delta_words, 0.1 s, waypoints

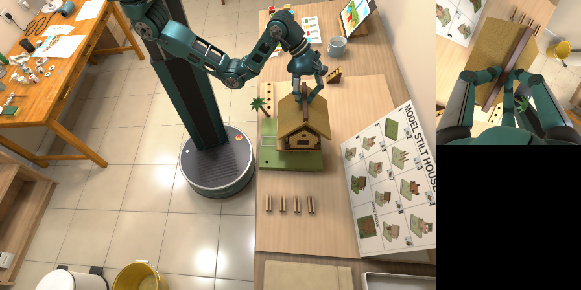R 140 682 572, -6 91 -40, -99 -1 13, 6, tips 0 -22 152, 5 3 152, -5 3 152. Base. Camera 975, -17 83 53, 98 20 0

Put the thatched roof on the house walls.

R left 1 down 9 near 1 tipaway 0 open 3t500521490i478488483m523487482 B499500500
